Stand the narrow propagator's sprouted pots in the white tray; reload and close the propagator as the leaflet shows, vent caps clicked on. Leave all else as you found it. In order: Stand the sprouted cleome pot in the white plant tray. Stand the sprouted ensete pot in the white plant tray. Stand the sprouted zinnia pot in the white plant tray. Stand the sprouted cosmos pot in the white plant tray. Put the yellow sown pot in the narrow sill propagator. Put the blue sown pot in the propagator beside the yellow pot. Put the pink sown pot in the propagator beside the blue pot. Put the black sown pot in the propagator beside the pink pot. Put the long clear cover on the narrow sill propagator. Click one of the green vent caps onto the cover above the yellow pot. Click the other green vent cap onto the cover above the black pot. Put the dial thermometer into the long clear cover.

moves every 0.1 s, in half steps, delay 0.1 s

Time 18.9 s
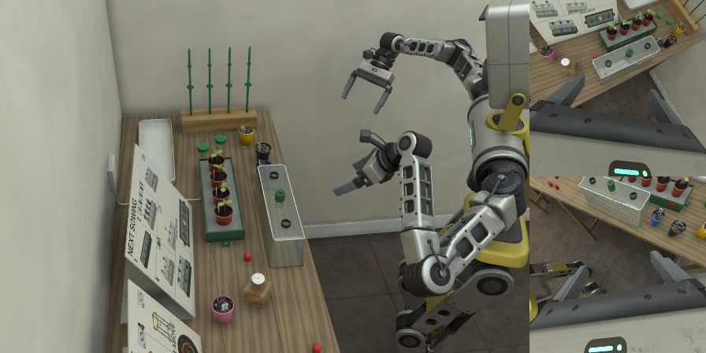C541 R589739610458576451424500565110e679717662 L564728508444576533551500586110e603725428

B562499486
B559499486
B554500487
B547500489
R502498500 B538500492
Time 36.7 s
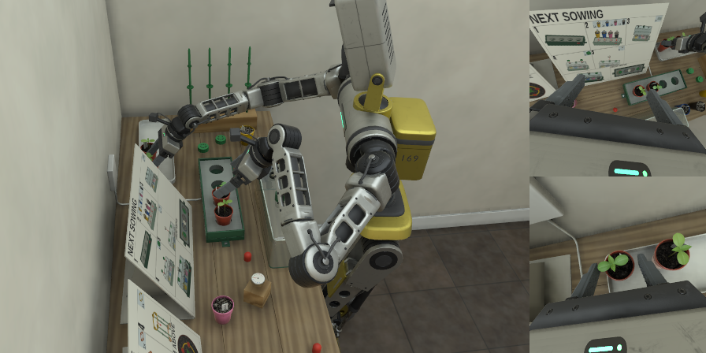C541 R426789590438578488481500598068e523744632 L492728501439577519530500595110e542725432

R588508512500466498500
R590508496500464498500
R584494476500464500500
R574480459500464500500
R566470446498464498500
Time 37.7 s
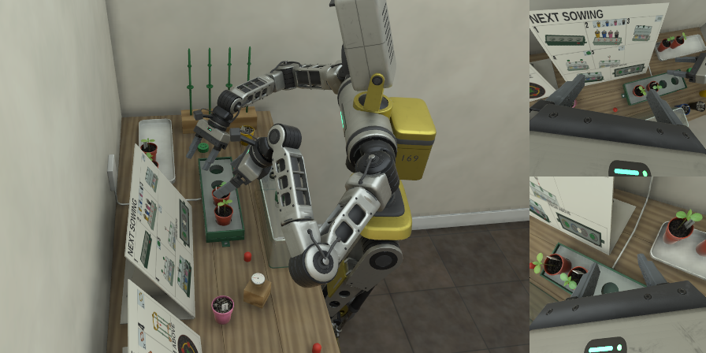C541 R467777573457578453426500567068e537741653 L492728501439577519530500595110e542725432

R581482447500466500500
R568488458500472500500
R549494472500480500500
R525498487498490500500
R508500497
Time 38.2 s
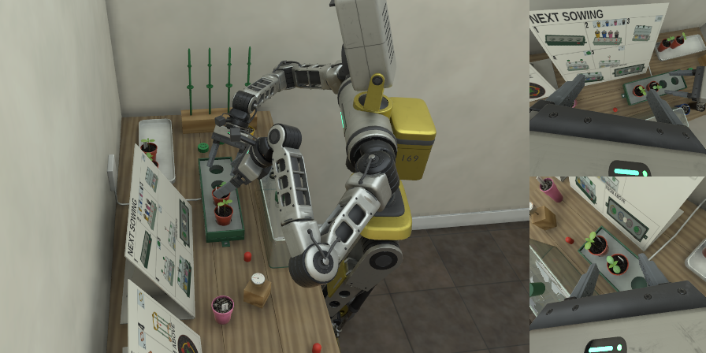C541 R486772560472578444410499544071e536741653 L492728501439577519530500595110e542725432

hold
hold
R495526493
R492554485
R492564483e498522484
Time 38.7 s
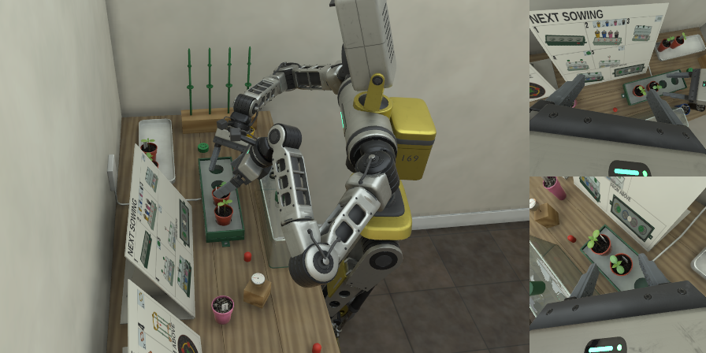C541 R487776558473577443410500543071e536742652 L492728501439577519530500595110e542725432

R492560485
R495554489
R497548490
R497542494
R498536496
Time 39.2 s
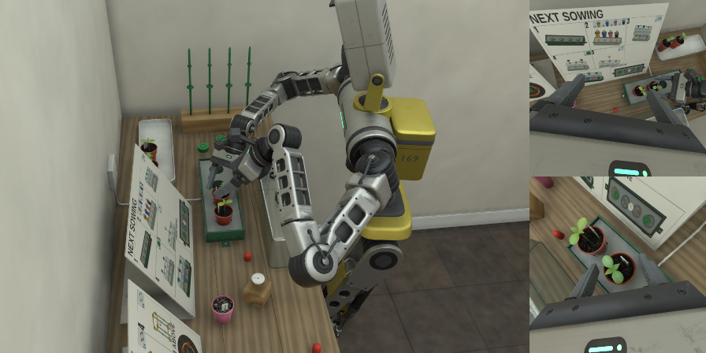C541 R485791555473577443410500543071e537748648 L492728501439577519530500595110e542725432

R500522496
hold
hold
R500498502500500500460
R500500502500500500460
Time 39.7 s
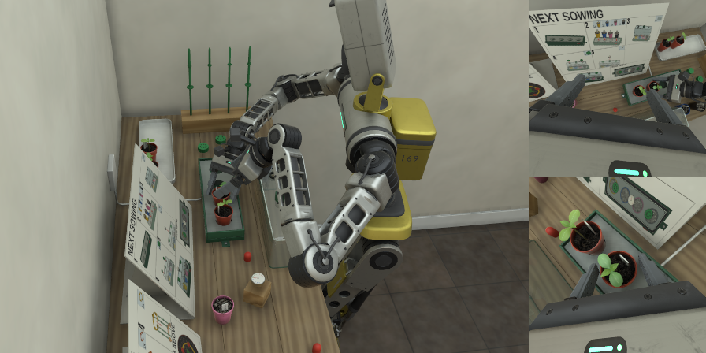C541 R485795554473577443410500543068e537750647 L492728501439577519530500595110e542725432

R500500500500500500460
R500500500500500500490
R500500500500500500490
R500500500500500500490
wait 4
R500476500
R496452504
R484448522502508500500
R470458542500516498500
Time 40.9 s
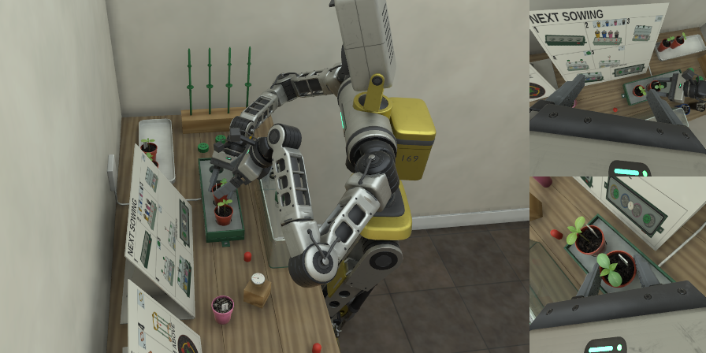C541 R484790555473577443410500543055e536748648 L492728501439577519530500595110e542725432

R455472565500520500500
R447486581500524500500
R443492585500528500500
R441490585500528500500
R441490585500528500500
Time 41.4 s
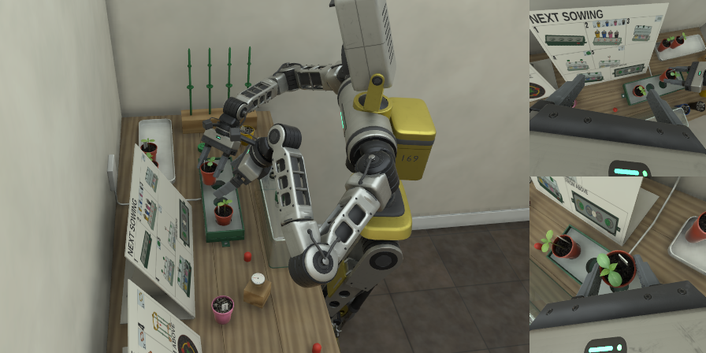C541 R472783573462578450420500560055e540743655 L492728501439577519530500595110e542725432

R441490585500528502500
R441492585500530502500
R439494585500530500500
R437496582500530500500
R435498580500530500500e488486497
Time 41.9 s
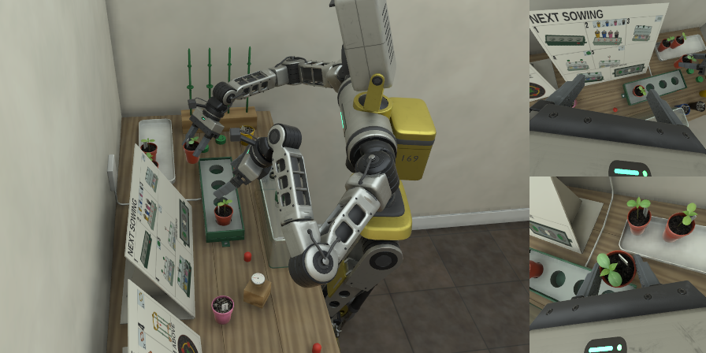C541 R456780597450578462440500580055e542739659 L492728501439577519530500595110e542725432

R434500578502528500500e483492490
R432504574502528500500e478496482
R429508570500528502500
R429508566500526502500
R443510551500520500500
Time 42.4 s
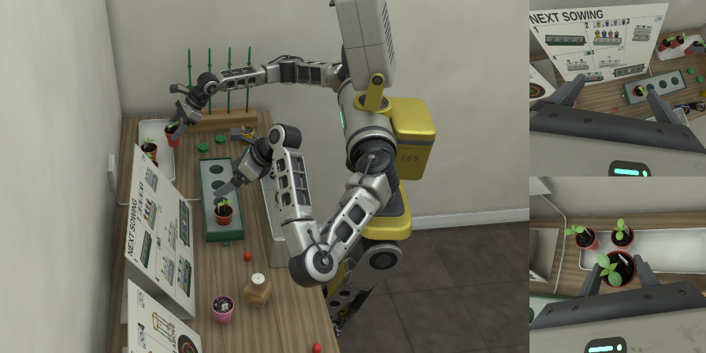C541 R437781618441578477464500593055e537738655 L492728501439577519530500595110e542725432

R461508533502514500500
R482504516502508502500
R494500505
R500500500
hold
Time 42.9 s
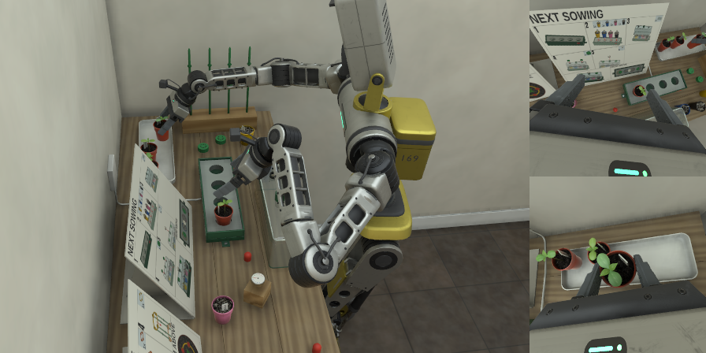C541 R428783626439577484475500597055e532737650 L492728501439577519530500595110e542725432

R500504498
R500520498
R500538500
R498544500
R500542500
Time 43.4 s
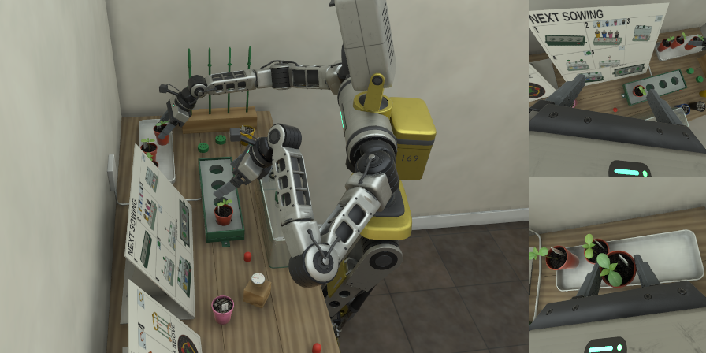C541 R427788626439578484475500597055e532739649 L492728501439577519530500595110e542725432

R500538500
R500532500
R500526500
R500518500
R500508500
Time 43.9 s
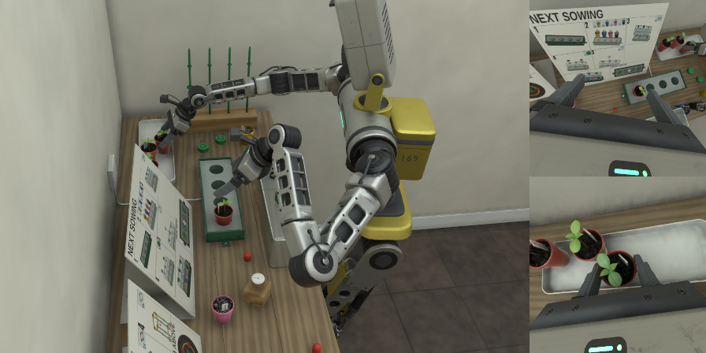C541 R427798626439578484475500597055e531743646 L492728501439577519530500595110e542725432

R500504500500500500513
hold
hold
hold
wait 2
R500502500
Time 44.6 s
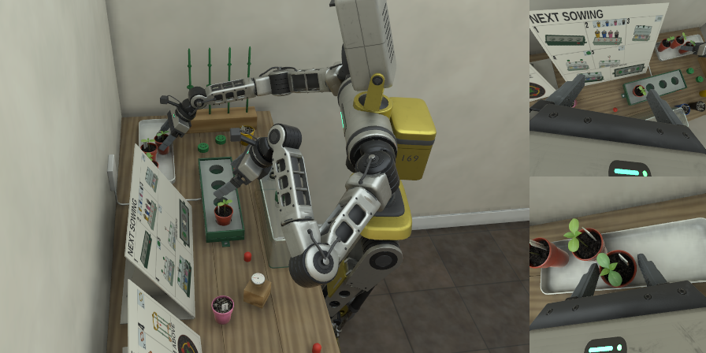C541 R427798626439577484475500597068e531743646 L492728501439577519530500595110e542725432

hold
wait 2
R504472502
R510444503
R518424500500498498500
R527420491500496498500
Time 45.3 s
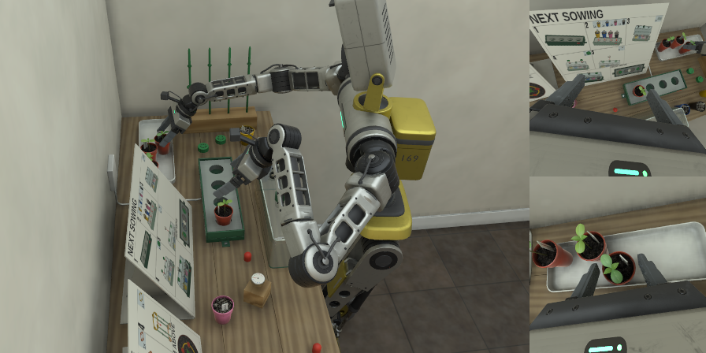C541 R428792626439577484475500597068e533741649 L491728501439577519530500595110e542725432

R539430469502492498500
R550446448502490496500
R556466429501486494500
R557482417503482494500
R557490413503482494500
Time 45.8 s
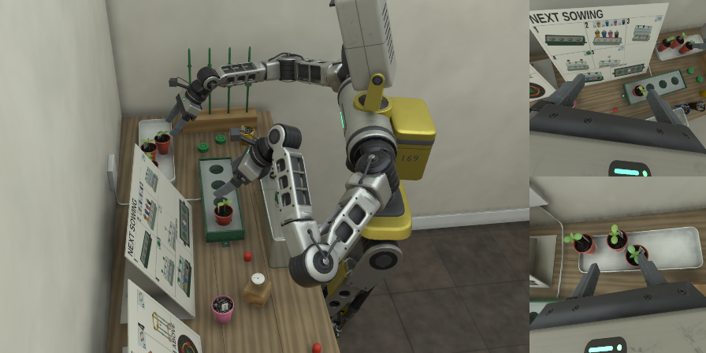C541 R440775616442579480467499594068e537735657 L492728501439577519530500595110e542725432

R554494411501484494500
R554496409501486494500
R554496411503486494500
R554496411504486496500
R553496414502486496500
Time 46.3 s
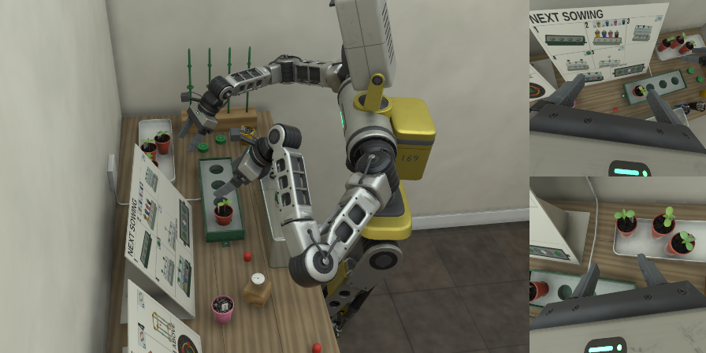C541 R455773591450583475453499588068e535737654 L492728501439577519530500595110e542725432

R555496413501486494500
R555496413503486494500
R554496411504486496500
R554496411502486496500
R555496413501484494500e468502451
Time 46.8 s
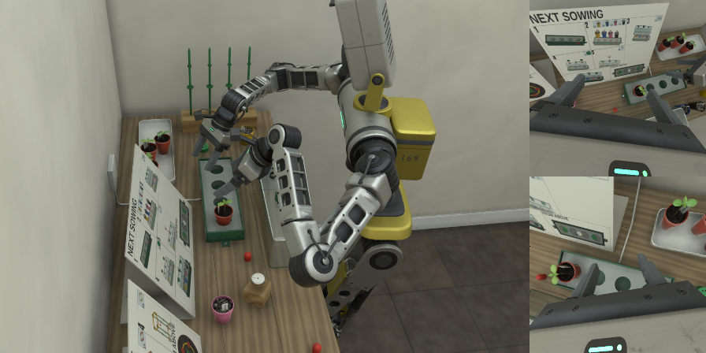C541 R470772567457586471442498582068e528739645 L492728501439577519530500595110e542725432

R555496415503484494500e468498447
R555496417504486496500
R556498421502488496500
R547498438502490496500
R534500460
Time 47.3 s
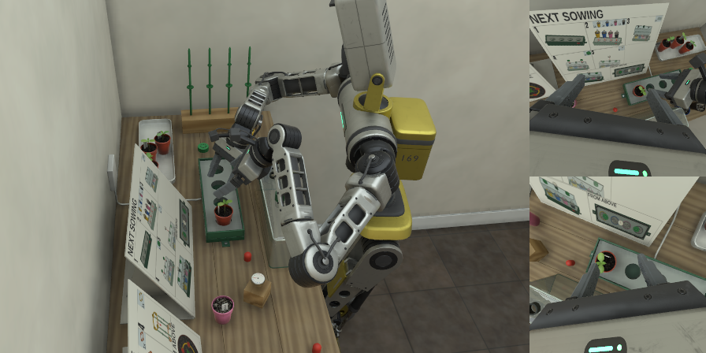C541 R486771544465588468432500573068e520740630 L492728501439577519530500595110e542725432

R518500480500498500500
hold
hold
hold
R496528496
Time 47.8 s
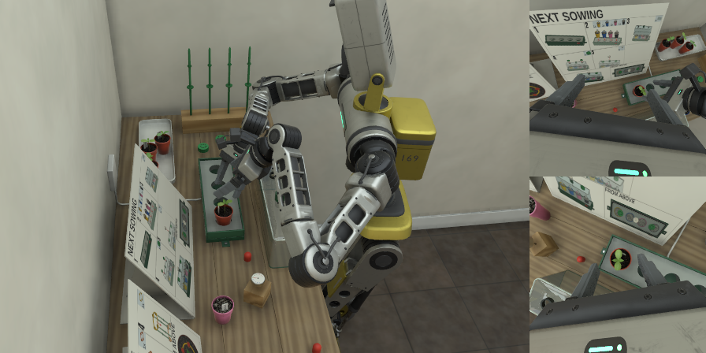C541 R491771538467589468430500571068e519741625 L492728501439577519530500595110e542725432

R491556493
R491566491
R491566493
R493558495
R496550496
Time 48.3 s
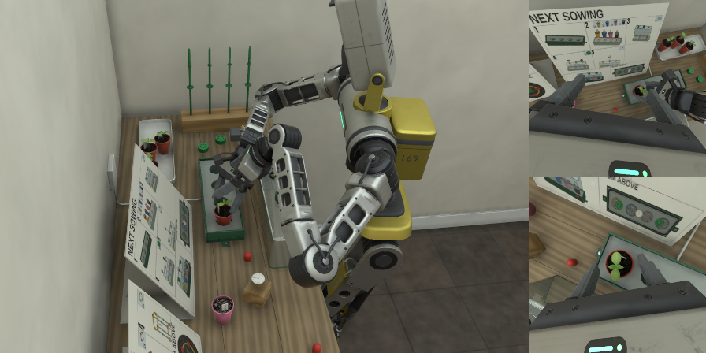C541 R488786536467589468430500571068e521746624 L492728501439577519530500595110e542725432

R496542496
R498536496
R498522498
hold
hold
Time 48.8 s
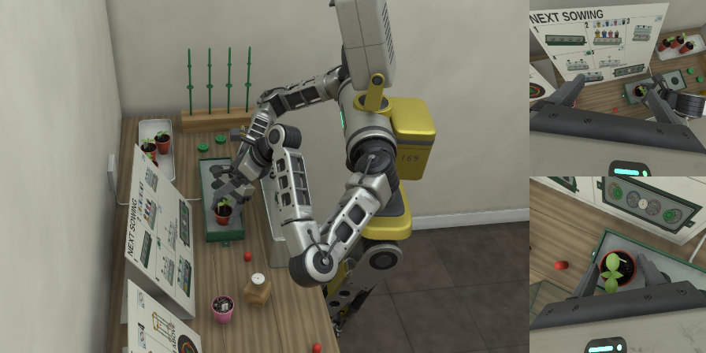C541 R488795535467589468430500571068e524751623 L492728501439577519530500595110e542725432

R500500500500500500460
R500500500500500500460
R500500500500500500460
hold
hold
R500500500500500500460
R500500500500500500490
R500500500500500500490
R500500500500500500490
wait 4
R500472500
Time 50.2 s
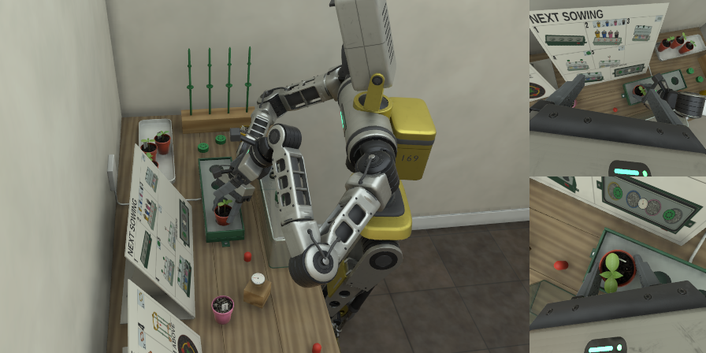C541 R488795536467589468430500571055e524751623 L492728501439577519530500595110e542725432

R496448504
R479450529500506500500
R460464553500514500500
R446478571500518500500
R439490583500520500500
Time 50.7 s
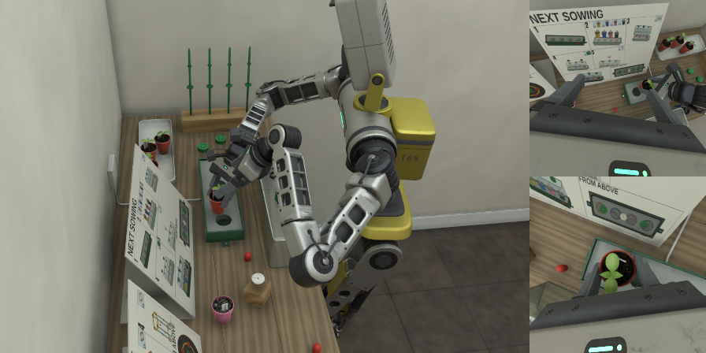C541 R482785544465588470435500576055e522746627 L492728501439577519530500595110e542725432

R435496588500522500500
R433496588500522500500
R433496586500522500500
R435494586500522500500
R435494588500524502500
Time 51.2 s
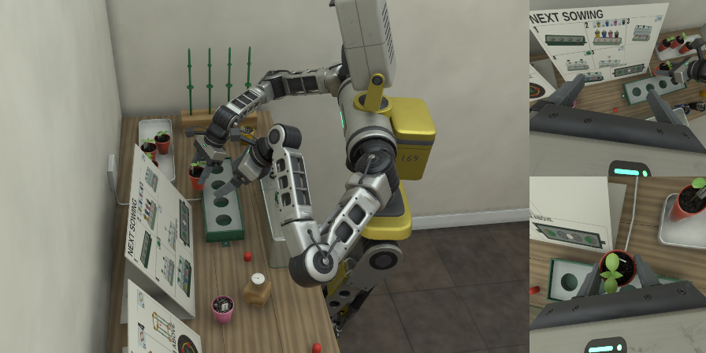C541 R463784568460589477452500588055e526742639 L492728501439577519530500595110e542725432

R433496588500524502500
R431496586500524500500
R431496582500526500500
R428498579500524502500
R430500572500518502500
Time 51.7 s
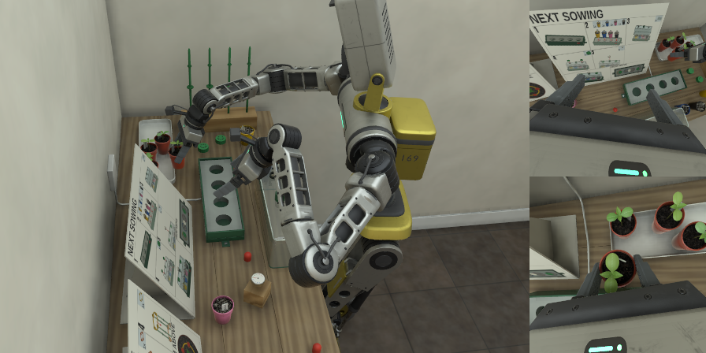C541 R444783592455589487474500596055e526739643 L492728501439577519530500595110e542725432

R442502557502512500500
R456502537502510500500
R478500517
R492498503500502502500
hold
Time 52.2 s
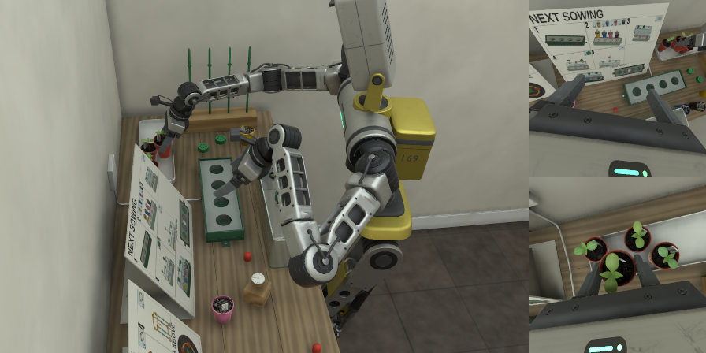C541 R433783603454589492483500599055e523736639 L491728501439577519530500595110e542725432

R502500498
hold
R500504500
R500520500
R502540500
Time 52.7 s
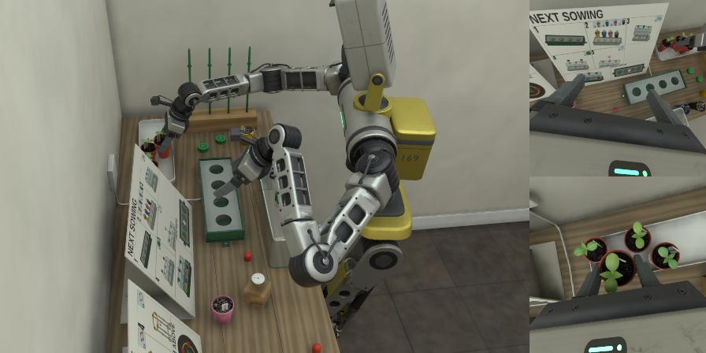C541 R433784603454588492483500599055e523736639 L492728501439577519530500595110e542725432

R502546502
R500544500
R500538500
R500534500
R500526502
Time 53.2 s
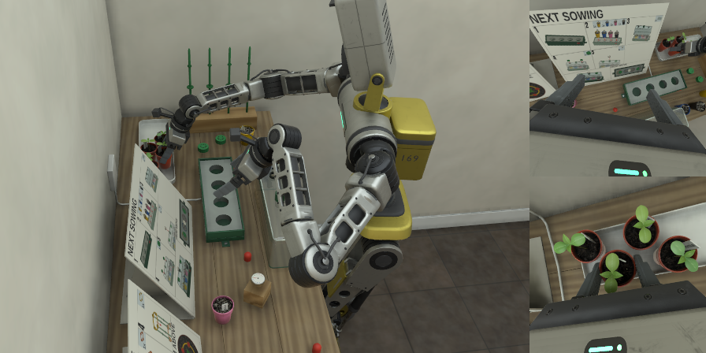C541 R433796603454588492483500599055e524741637 L492728501439577519530500595110e542725432

R502518500
R502510500
R500504500500500498513
hold
hold
